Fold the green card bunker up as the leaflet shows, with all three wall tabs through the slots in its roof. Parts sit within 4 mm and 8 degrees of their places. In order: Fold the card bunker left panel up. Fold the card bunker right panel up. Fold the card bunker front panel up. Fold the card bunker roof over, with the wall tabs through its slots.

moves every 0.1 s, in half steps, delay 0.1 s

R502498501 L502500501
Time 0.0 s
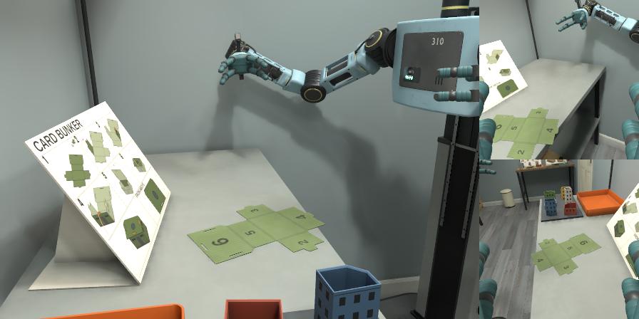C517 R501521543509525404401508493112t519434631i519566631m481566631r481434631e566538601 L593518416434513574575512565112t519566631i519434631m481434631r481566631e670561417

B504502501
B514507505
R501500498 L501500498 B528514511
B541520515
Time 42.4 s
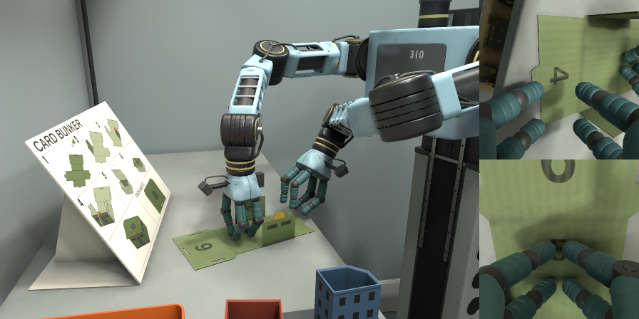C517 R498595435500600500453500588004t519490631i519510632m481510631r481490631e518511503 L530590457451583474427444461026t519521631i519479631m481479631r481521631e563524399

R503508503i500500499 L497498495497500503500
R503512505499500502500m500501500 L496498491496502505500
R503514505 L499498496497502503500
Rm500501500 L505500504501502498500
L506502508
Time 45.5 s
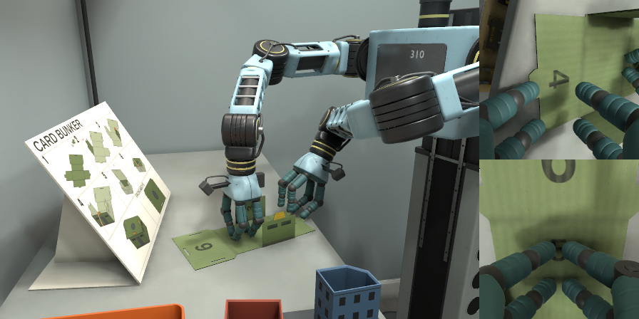C517 R498595435499600499453500588004t519490631i519510631m481510631r481490631e518511504 L529591457451583474426445461029t519521631i519475632m481480631r481521631e564525399

L484454491i500506499
L476456489
L471458486i500509498
L467464483i500510498
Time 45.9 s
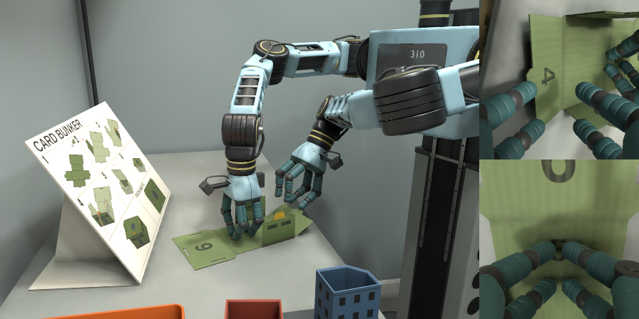C517 R499595435499600499453500588004t519490631i519510631m481510631r481490631e518511504 L527584456452584474426445461031t519521631i519474632m481480631r481521631e564521397

L467472483i500511498
Rm500502502 L480484490i500510498
L498496499i500507499
Rr500499502 L522512510499500502500
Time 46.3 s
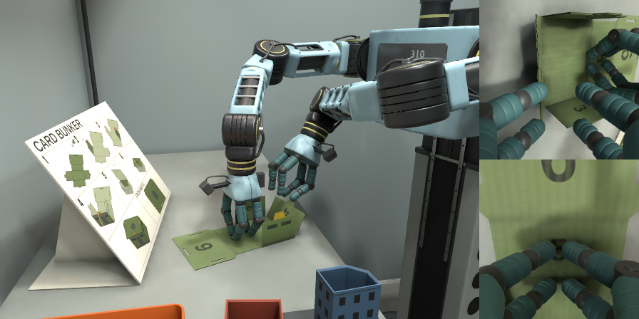C517 R499595435499600499453500588004t519490631i519510631m481510631r481490631e518511504 L523580454452584474426445461021t519521631i519484630m481480631r481521631e564518395

L538526519i500499501
Rr500499501 L542540522i500495501
Rm500503501 L538550521i500494501
L527552516
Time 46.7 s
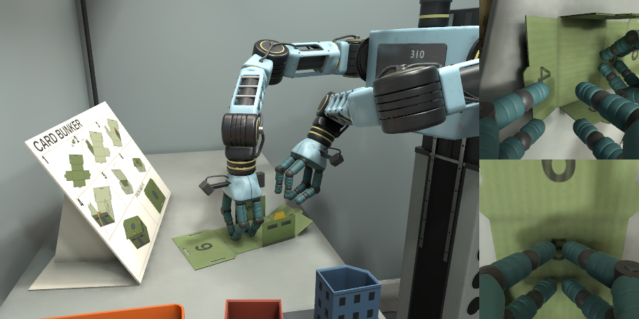C517 R499595435499600499453500588004t519490631i519510631m481510631r481490631e518511504 L528584456451583473427444461022t519521631i519483630m481480631r481521631e564520397

L518546509
L511532505
hold
Rr500498501
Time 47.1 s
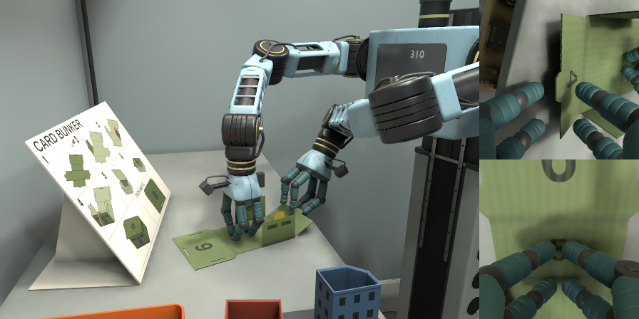C517 R499595435499600499453500588004t519490631i519510631m481510631r481490631e518511504 L531590458451583473427444461025t519521631i519480631m481480631r481521631e564525399

hold
hold
L498506499
L495508496
R501512502m500504502 L489508495
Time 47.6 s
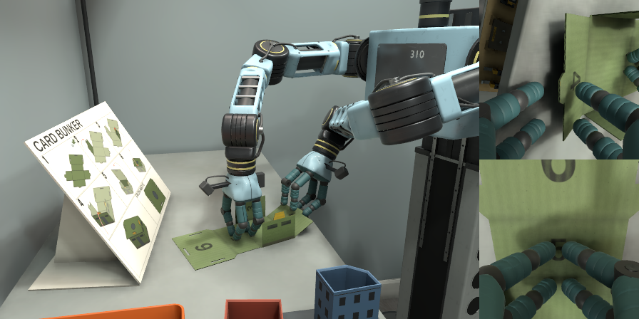C517 R499595435499600499453500588004t519490631i519510631m481510631r481490631e518511504 L531591458451583474426444461025t519521631i519480631m481480631r481521631e564525399

L484502491499500502500
R501510502 L479490488e500486494
L473478486499500504500e499478489
L469464483498500508500
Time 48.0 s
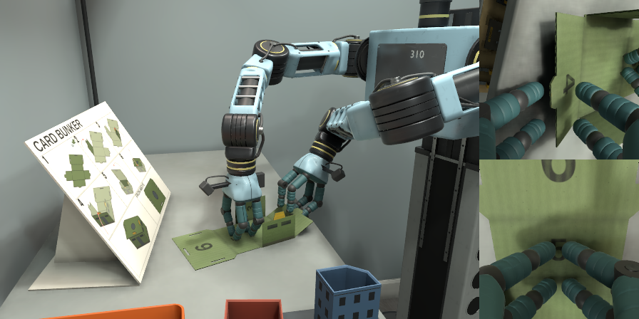C517 R499595435499600499453500588004t519490631i519510631m481510631r481490631e518511504 L528591456451583473427444461025t519521631i519480631m481480631r481521631e564525399

Rr500498502 L466458482494500513500t500499500i500501500m500501500r500498499
L462456481491500518500m500500501r500499500
R501508504 L460460479490500520500i500501500m500501500r500498500
Rm500504502 L469472479490500520500r500500501
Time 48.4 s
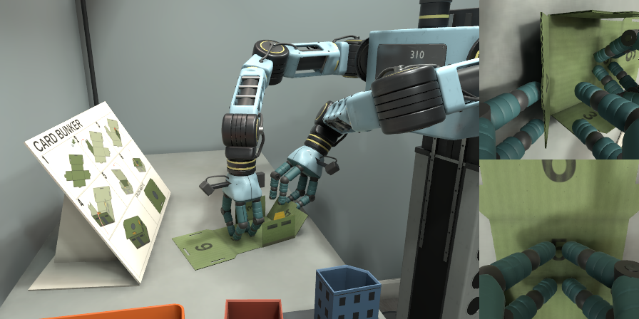C517 R499595435499600499453500588004t519490631i519510631m481510631r481490631e518511504 L522585453445579471431438463025t519520631i519479631m481479631r481520631e563521397

R501508504r500497501 L479484478490500520500r500501500
L484498475490500520500i500501500r500501500
Rr500497501 L481508470491500518500
Rr500497501 L478516469492500512500m500501500
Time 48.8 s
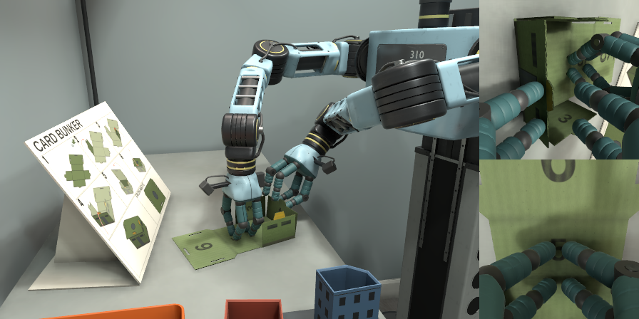C517 R499595435499600499453500588004t519490631i519510631m481510631r481490631e518511504 L518582450437571467438429467024t519520631i519480631m481480631r481520631e563519397

R501506502 L479522469m500501500
Rm500505501 L482524474497500503500
L487526480
Rm500506501 L487524486
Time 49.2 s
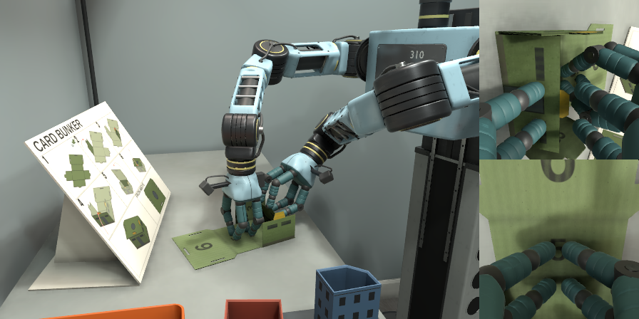C517 R499595435499600499453500588004t519490631i519510631m481510631r481490631e518511504 L515586445435567465441426469024t519520631i519480631m481481631r481520631e564519395

L488522490
Rm500505502 L490520493
L491520493
L495518496
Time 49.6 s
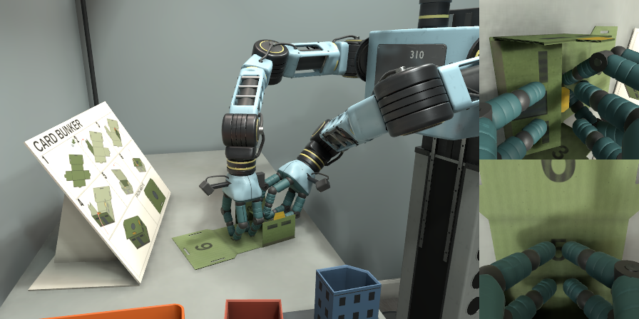C517 R499595435499600499453500588004t519490631i519510631m481511631r481490631e518511504 L513589443434567465441426469023t519520631i519481631m481481631r481520631e564521395

L496516499m500499501
Rm500504502 L498510499i500499501
L498506499m500499500
Li500499500
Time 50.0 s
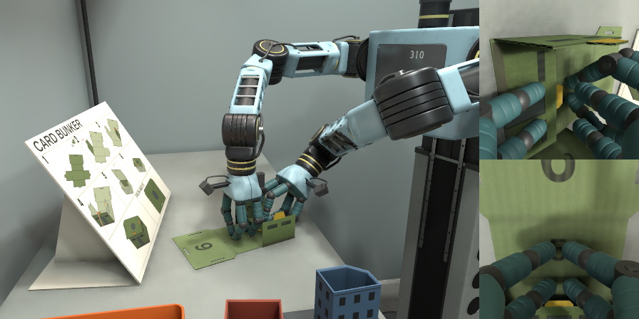C517 R499595435499600499453500588004t519490631i519510631m481511631r481490631e518511504 L513591443434567465441426469023t519520631i519481631m481481631r481520631e565522395

Lm500498500
Rm500504502
hold
Li500498501m500497501
L498500499
Li500497501
hold
Lm500497501
Li500497501
L498502499m500496501
hold
Rm500503501 Li500497501
hold
L497502497
hold
Li500496501m500496501
hold
Lm500496501
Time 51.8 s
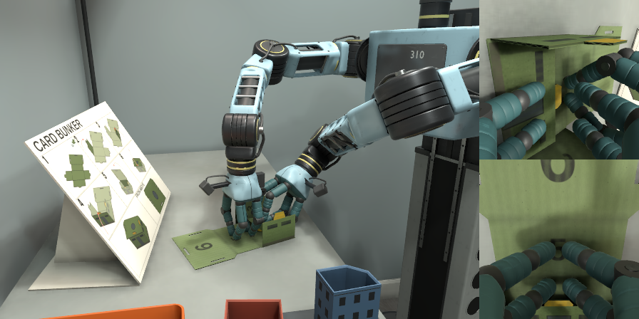C517 R499595435499600499453500588004t519490631i519510631m481511631r481489631e518511504 L512591443434567465441426469024t519520631i519480631m481480631r481520631e565522395

hold
L496502499
L496500499m500496501
L498496499
L502488501
L506482502
L509474505i500499501e498482499
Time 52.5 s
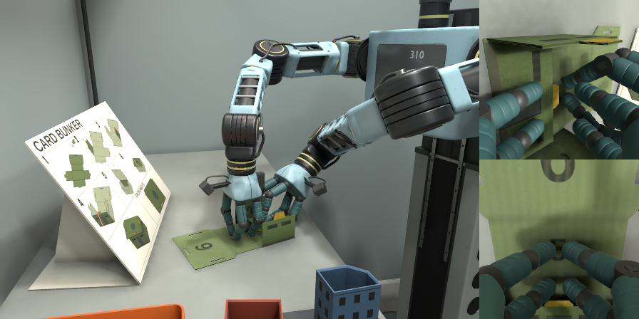C517 R499595435499600499453500588004t519490631i519510631m481511631r481489631e518511504 L512590442435567465441426469026t519520631i519478632m481478631r481520631e565521395

L513472506i500502500
L514472508m500501500
L516474509504500493500i500502499m500503500
L516480509508498486500m500503499
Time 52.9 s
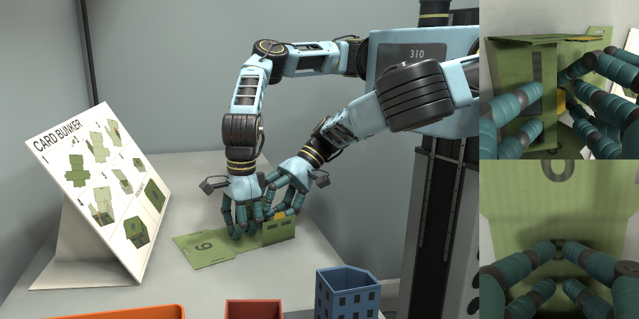C517 R499595435499600499453500588004t519490631i519510631m481511631r481489631e518510504 L514586443434567465441426469025t519520631i519479632m481477632r481520631e564519394

L512494508513500475500
L511512505518500466500
L516524509519500462500
Rm500502501r500498501 L527526514518500464500
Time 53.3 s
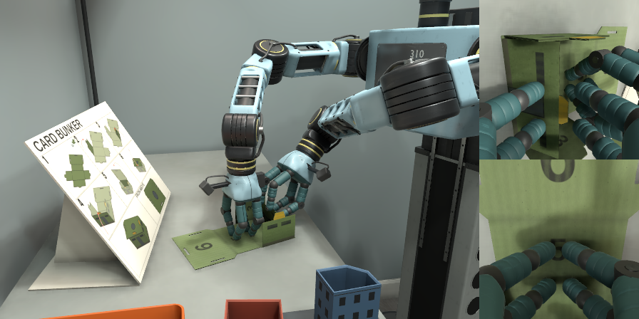C517 R499595435499600499453500588004t519490631i519510631m481511631r481489631e518510504 L516586444444577470432437464024t519520631i519480631m481480631r481520631e565518392

L533516517516500471500
L531504517512500479500
L523496513
L518494509
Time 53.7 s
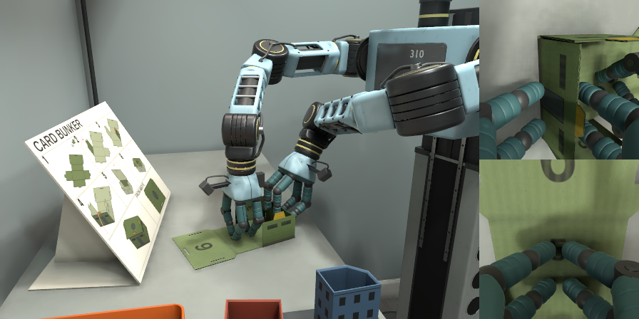C517 R499595435499600499453500588004t519490631i519510631m481511631r481489631e518510504 L521588447457587477423451459024t519520631i519480631m481480631r481520631e567520390

L513498506
L509498505
hold
hold
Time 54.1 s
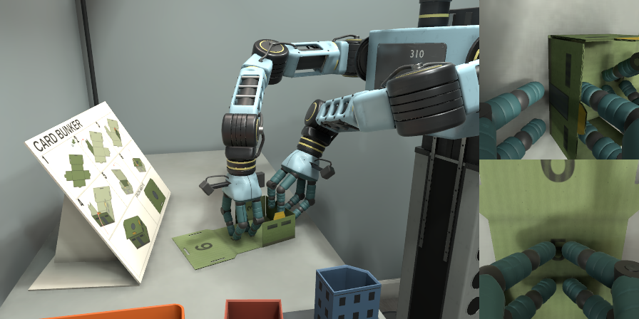C517 R499595435499600499453500588004t519490631i519510631m481511631r481489631e518510504 L523588448458588478422453458024t519520631i519480631m481480631r481520631e567520390

hold
Rm500502502 L502500501
hold
hold
Rm500502501 L502500501
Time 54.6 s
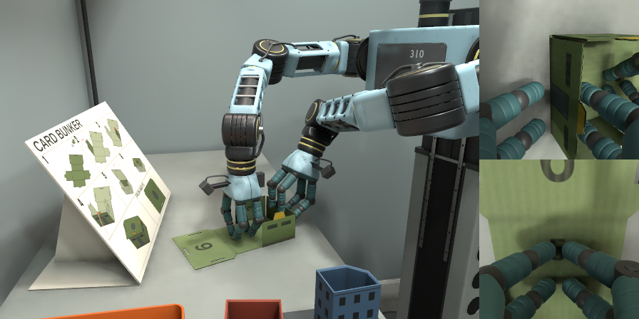C517 R498595435499600500453500588004t519490631i519510631m481510631r481489631e518510504 L523588448458588478422453458024t519520631i519480631m481480631r481520631e567520390

Rr500499501
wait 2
R501498502r500499501
R501490502
R501480502
R498470499498500501500t500494500i500506500m500507500r500493500 L498498499
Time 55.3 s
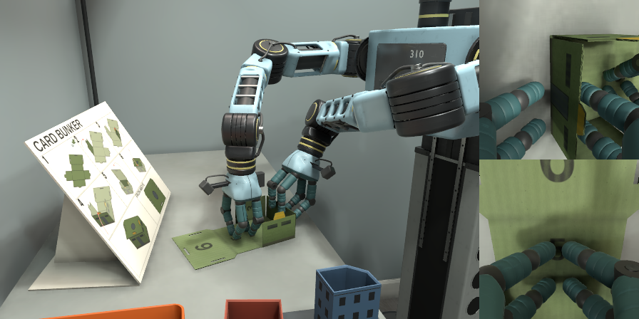C517 R498594435499600500453500588004t519490631i519510631m481511632r481489632e518510504 L523588448458588478422453458024t519520631i519480631m481480631r481520631e567520390

R474466489493490504500t500492500i500508500m500507499r500493499 L496498499
R448466477485480508500 L493498496
R433472473478470512500 L491500495501500498500
R434478477473466515500 L489500495503500497500t500503500i500497500m500497500r500503500
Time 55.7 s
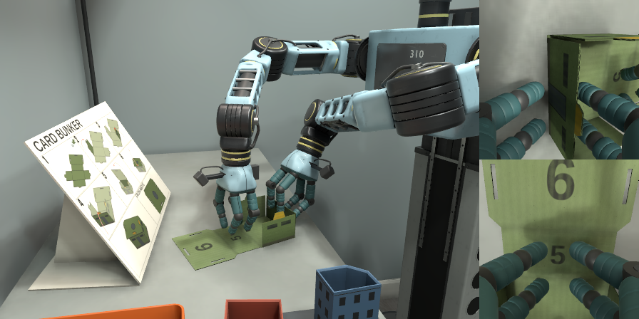C517 R494589433497600495448503585018t519482631i519517631m481518631r481482631e517508505 L522588448458588478422453458024t519520631i519480631m481480631r481520631e567520390

R440482485470464517500 L493500496505500489500
R447484489470462517500 L495498496509500482500
R450486492470462517500 L497498497513500475500
R452488493470462517500 L497498497516500471500
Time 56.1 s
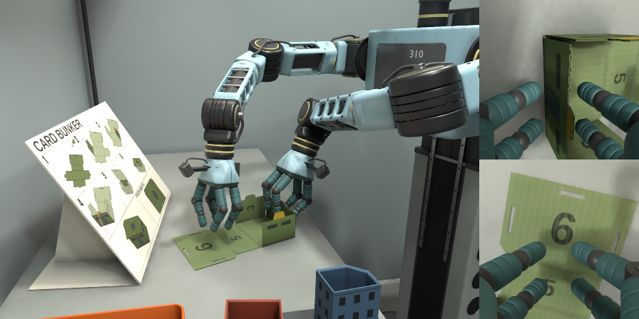C517 R484587430492597479432510572020t519482631i519518631m481518631r481482631e516509509 L521588447464591481419459457029t519523631i519477631m481478631r481523631e567520389

R454492493468462516500 L496498499517500469500
R456496494468462516500 L496500499517500467500
R460502495468462516500 L498500499517500467500
R462508496470462517500 L498502499517500467500
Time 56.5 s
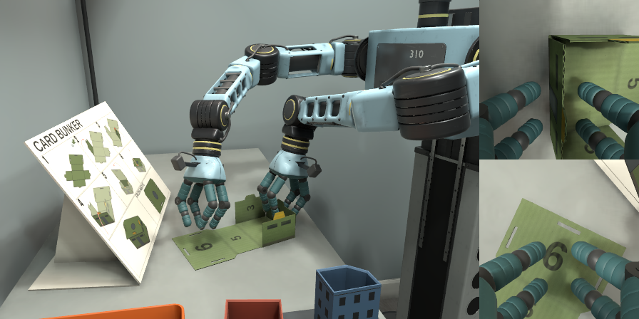C517 R477585428490592461417514554020t519482631i519518631m481518631r481482631e514512515 L520588447480597489414477454030t519523631i519477631m481477631r481523631e568520387

R464512496470462517500 L499506498517500469500
R463514498470462517500 L497514497517500469500
R468512497472464517500 L499524498513500475500
R471512498475468516500 L498532499510500480500
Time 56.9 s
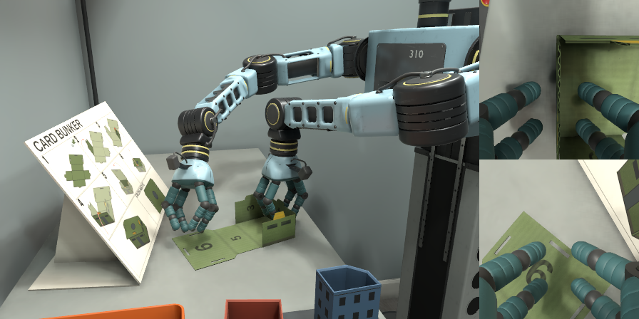C517 R471587427493583445407514534020t519482631i519518631m481518631r481482631e514519519 L520590447497600499412497453030t519523631i519477631m481477631r481523631e568522388

R477510500480476511500 L500534500
R484506500483482508500 L502532501
R492504500490488506500 L502526499
L502522499
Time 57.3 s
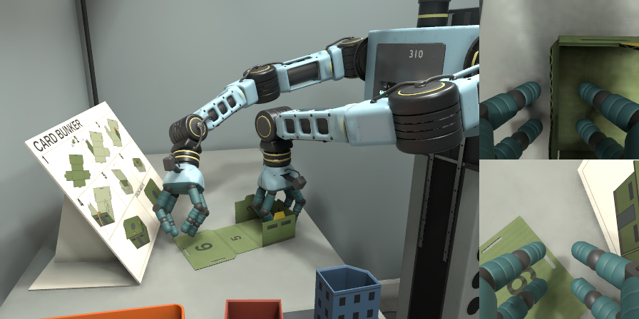C517 R467589426496577436403511520020t519482631i519518631m481518631r481482631e515526520 L519595447504600502412504453030t519523631i519477631m481477631r481523631e568526390

hold
R500500500
hold
Li500501500
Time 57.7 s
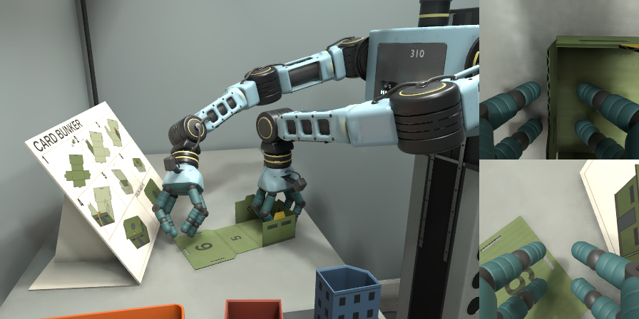C517 R466589426496576435402510517020t519482631i519518631m481518631r481482631e515527520 L519595447502600501412503453029t519522630i519477631m481477631r481522630e568526390

Li500502500m500501500r500500501
Lt500501501
hold
Lm500501500
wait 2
R500508500
R500516500
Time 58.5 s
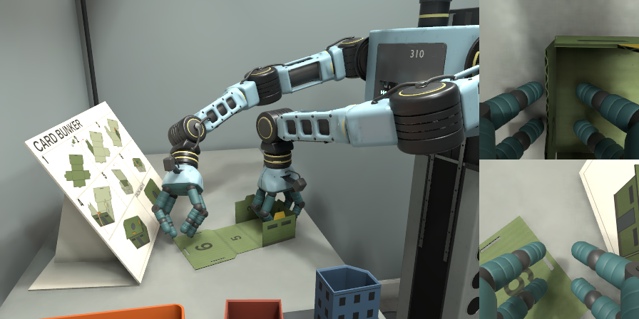C517 R466589426496576435402510517020t519482631i519518631m481518631r481482631e515528519 L519595446502600501412502453026t519521630i519479631m481479631r481521630e568526390

R502522501
R502520501
R503514503
R507506504
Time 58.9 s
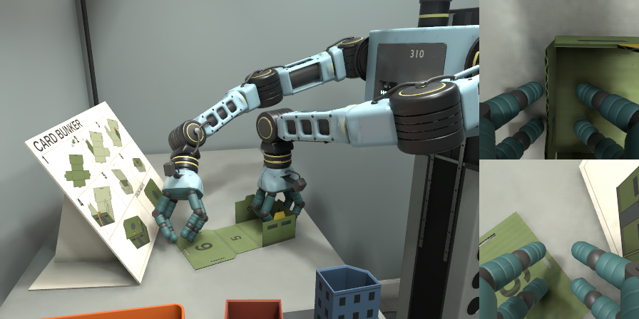C517 R466592426496576435402510517020t519482631i519518631m481518631r481482631e516529518 L519595446502600501412502453026t519521630i519479631m481479631r481521630e568526390

R509502505
R511502505
R507496504
R507486504
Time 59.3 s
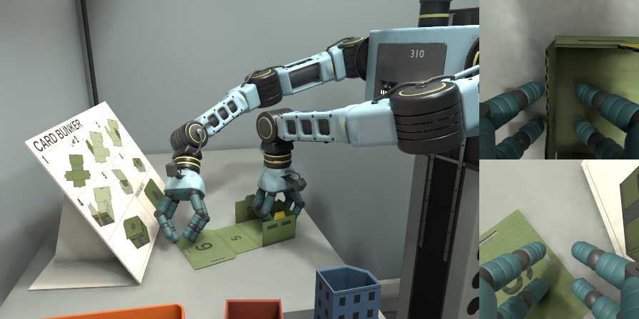C517 R467592427496576435402510517020t519482631i519518631m481519631r481482631e516529520 L519595446502600501412502453026t519521630i519479631m481479631r481521630e568526390

R505474504
R507460504
R512448508m500497499
R518442511
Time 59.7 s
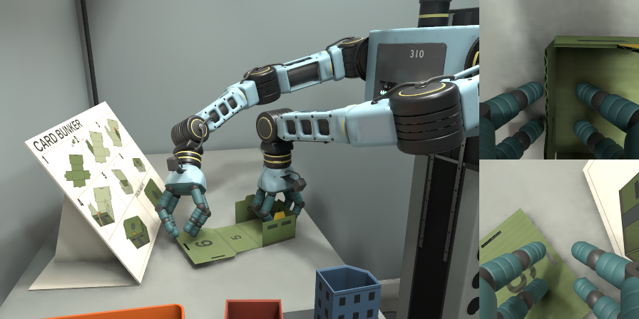C517 R468588427496576435402510517020t519482631i519518631m481521632r481482631e515527522 L519595446502600501412502453026t519521630i519479631m481479631r481521630e568526390

R523442513m500495499
R529444516
R534448518m500493498 Lt500501501i500501500m500501500r500500501
R540452520m500492498e496464545
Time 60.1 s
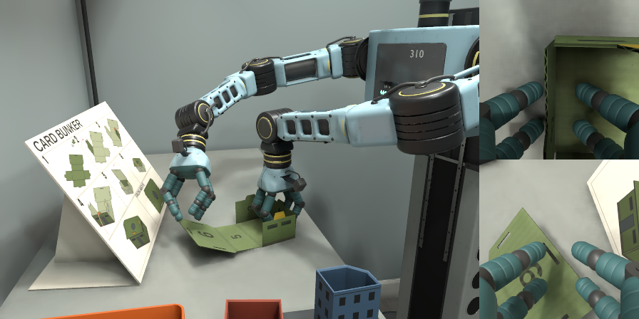C517 R471579429496576435402510517020t519482631i519518631m481523632r481482631e513522528 L519595447502600501412502453026t519521630i519479631m481479631r481520630e568526390

R542460520m500492498e497464541
R538466519m500492498
R521470512
R500474506499502496500t500494500i500506500m500499498r500494500
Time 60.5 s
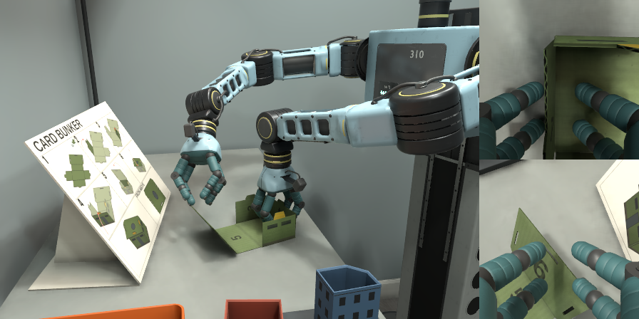C517 R477572432496576435402510518020t519482631i519518631m481519631r481482631e513516535 L519595447502600501412502453025t519520630i519480631m481479631r481520630e568526390

R487482509501506490500m500502499
R481494515500514484500m500504499
R478504525503520476500m500505500
R476512533504526470500m500504501
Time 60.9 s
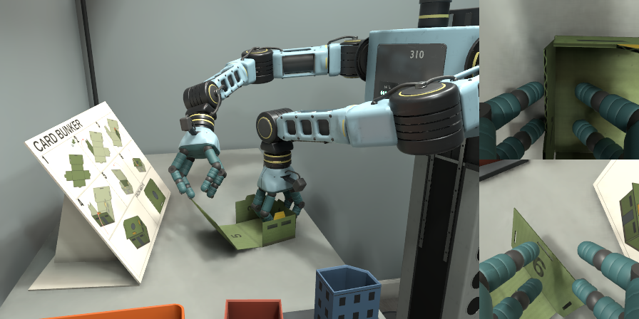C517 R475570434497576435404515522031t519476631i519523631m481520630r481476631e513515536 L519595447502600501412502453025t519520630i519480631m481479631r481520630e568526390

R476518535505528466500m500503501
R478526533506530464500m500503501
R479540523504530464500
R481554515503530466500m500501500
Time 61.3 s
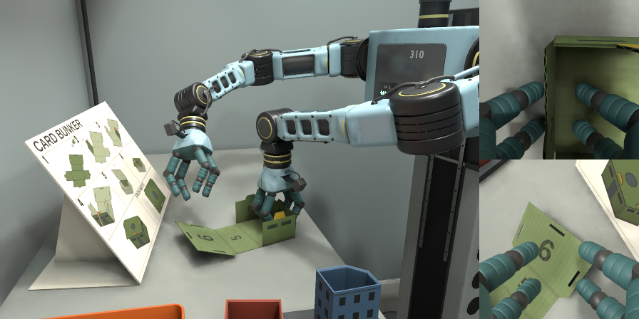C517 R472573439502578437412531536032t519476631i519524631m481524631r481476631e513516536 L519595447502600501412502453025t519520630i519480631m481479631r481520630e568526390

R484566506505530466500
R487572501505528466500
R493568496505526468500
R498558493503522474500
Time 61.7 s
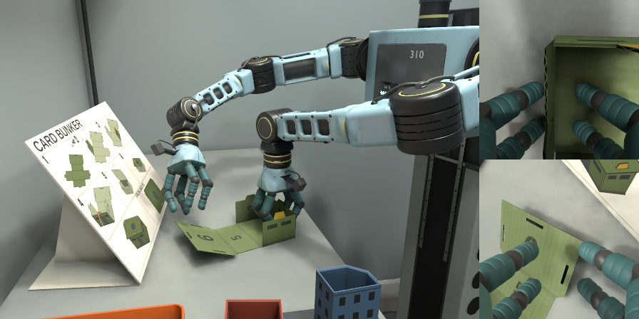C517 R469583440507579439426546550032t519476631i519524631m481524631r481476631e513521532 L519595447502600501412502453025t519520630i519480631m481479631r481520630e568526390

R500538494502516484500
hold
hold
hold
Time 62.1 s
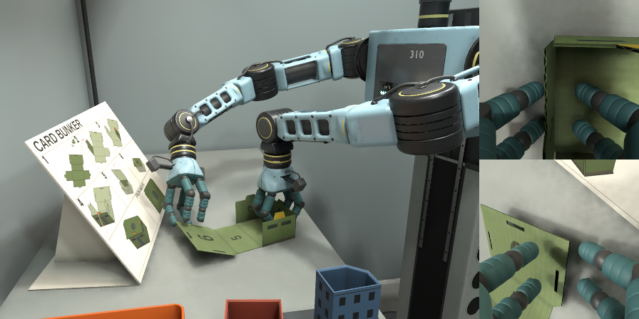C517 R469589440509579439435551556032t519476631i519524631m481524631r481476631e514525527 L519595447502600501412502453025t519520630i519480631m481479631r481520630e568526390

hold
R509504490504500495500
R514508481507500490500
R516508473
R516504473504498495500
